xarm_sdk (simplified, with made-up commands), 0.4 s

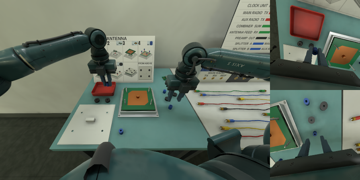R 337 -283 877, 0 0 -100, -27 -96 0, 36. L 503 10 906, 0 0 -100, -27 -96 0, 17. Base. Head -16 42. Camera 110 -23 1193, 71 -21 -67, -28 -96 0
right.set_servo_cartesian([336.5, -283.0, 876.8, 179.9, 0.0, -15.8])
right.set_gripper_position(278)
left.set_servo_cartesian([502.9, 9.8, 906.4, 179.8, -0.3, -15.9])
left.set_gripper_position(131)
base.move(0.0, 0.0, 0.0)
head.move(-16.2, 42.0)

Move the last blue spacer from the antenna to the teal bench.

right.set_servo_cartesian([336.5, -282.9, 876.7, 179.9, 0.1, -15.8])
left.set_servo_cartesian([516.8, 104.3, 897.6, 180.0, -0.1, -15.8])
left.set_gripper_position(94)
base.move(-0.1, 0.0, 0.0)
head.move(-16.1, 42.0)
